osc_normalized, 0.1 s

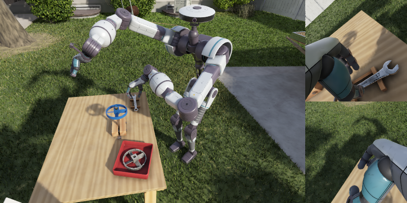R 930 -257 1243, 58 -3 -82, -24 -96 -13, 30, tips 24 23 135, 24 93 137, 9 54 93. L 525 -174 954, 7 2 -100, -86 51 -5, 42, tips 21 -27 153, 29 -90 154, 5 -90 154. Base. Camera 1174 859 1786, -51 -63 -59, -78 62 1

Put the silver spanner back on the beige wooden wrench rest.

[0.000, 0.000, 0.000, 0.000, 0.000, 0.000, 0.47, 0.000, 0.000, 0.000, 0.000, 0.000, 0.000, 0.000, 0.000, 0.000, 0.000, 0.047, 0.115, -0.062, -0.041, -0.001, -0.03, 0.000, 0.012, 0.003, 0.000, -0.012, 0.003, 0.000, -0.012, 0.000, 0.000, 0.000, 0.000]
